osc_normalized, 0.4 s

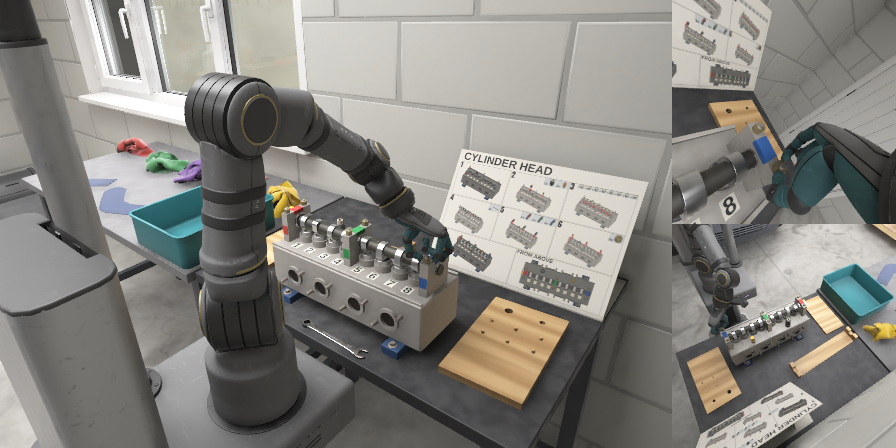R 413 -77 977, 1 0 -100, 36 -93 0, 8, tips 13 25 91, 15 53 92, 5 38 53. Base. Camera -247 -466 1433, 66 61 -44, 66 -75 -5

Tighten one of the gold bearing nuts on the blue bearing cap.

[0.002, -0.003, 0.084, -0.003, -0.002, 0.315, 0.57, 0.007, -0.016, -0.006, -0.006, 0.022, -0.006, 0.000, -0.007, 0.047, 0.000, 0.000, 0.000]
